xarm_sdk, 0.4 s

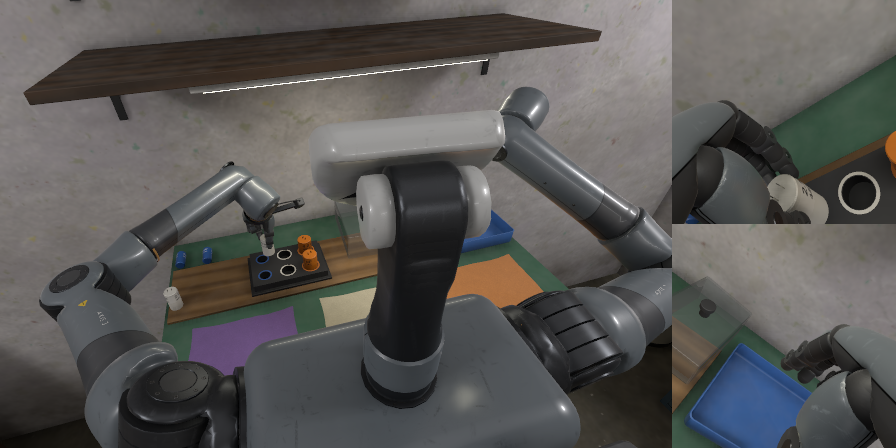R 499 -345 291, 0 0 -100, 100 0 0, 96, tips 17 -13 122, 29 106 124, 6 107 125, -18 107 121. L 650 110 118, 1 0 -100, -98 -20 -1, 25, tips 17 -24 123, 25 -65 125, 6 -65 125, -13 -42 57. Base. Camera -110 88 715, 78 -18 -61, -25 -97 -4
right.set_servo_cartesian([499.5, -344.5, 291.0, -179.9, 0.0, 90.0])
right.set_gripper_position(850)
right.move_thumb(16.8, -12.7, 121.9)
right.move_index(29.1, 105.9, 123.5)
right.move_middle(5.6, 107.0, 124.6)
right.move_ring(-18.0, 106.8, 121.1)
left.set_servo_cartesian([650.3, 109.7, 117.7, -179.2, -0.2, -78.5])
left.set_gripper_position(217)
left.move_thumb(17.0, -24.0, 123.5)
left.move_index(25.2, -65.3, 124.8)
left.move_middle(5.6, -64.9, 124.8)
left.move_ring(-13.5, -42.3, 57.0)
base.move(0.0, 0.0, 0.0)

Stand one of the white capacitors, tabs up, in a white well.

right.set_servo_cartesian([499.4, -344.5, 291.1, -180.0, 0.0, 90.0])
left.set_servo_cartesian([603.7, 76.1, 112.8, -179.8, -0.5, -80.0])
left.set_gripper_position(89)
left.move_thumb(18.1, -36.7, 120.5)
left.move_index(24.2, -58.5, 122.9)
left.move_middle(5.6, -59.1, 122.7)
left.move_ring(-13.3, -41.5, 57.4)
